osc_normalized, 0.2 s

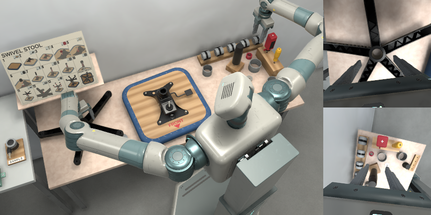R 506 -633 261, 0 0 -100, -97 22 0, 62. L 712 418 91, 0 0 -100, 1 -100 0, 122. Base. Camera -286 512 1784, 42 -26 -87, -58 -82 -4

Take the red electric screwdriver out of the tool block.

[-0.078, -0.265, 0.003, 0.005, 0.000, -0.007, 0.03, 0.000, 0.000, 0.000, 0.000, 0.000, 0.000, -0.91, 0.000, 0.000, 0.000]
